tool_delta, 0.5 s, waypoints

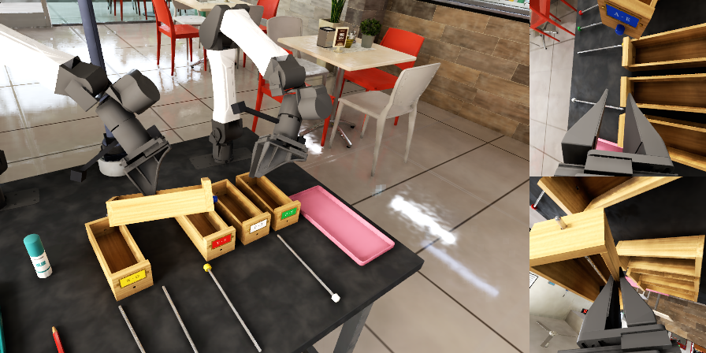R -195 453 563, 61 73 -30, -19 50 84, 6. L 17 423 635, -21 72 -66, -39 56 74, 28. Camera 1402, 5 56 83, 100 -9 0

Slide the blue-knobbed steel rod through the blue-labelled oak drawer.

R491509502505512537494 L500500500
